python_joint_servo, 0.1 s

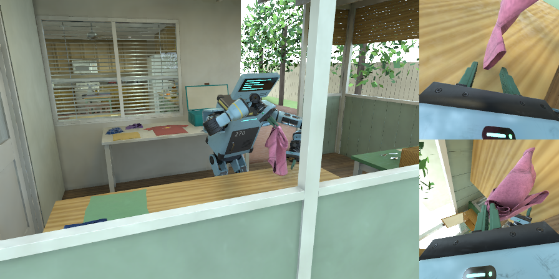R joints 121 39 -62 115 74 -86 136, 532 -105 1176, 62 33 -71, -62 -34 -70, 5. L joints 99 47 -100 112 61 -17 10, 503 51 863, 35 -77 -53, -91 -41 0, 50. Torso joints 412. Base. Camera 1728 -1318 1547, -82 50 -26, 53 85 -2
right.servo_j([2.115, 0.678, -1.088, 2.014, 1.285, -1.501, 2.381])
right.gripper.move(0.005)
left.servo_j([1.730, 0.819, -1.742, 1.954, 1.072, -0.289, 0.175])
left.gripper.move(0.050)
torso.move(0.412)
base.move(0.000, 0.000, 0.000)

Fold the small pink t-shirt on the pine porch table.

right.servo_j([2.111, 0.679, -1.089, 2.015, 1.283, -1.499, 2.383])
right.gripper.move(0.004)
left.servo_j([1.698, 0.767, -1.717, 1.911, 1.040, -0.300, 0.197])
torso.move(0.413)
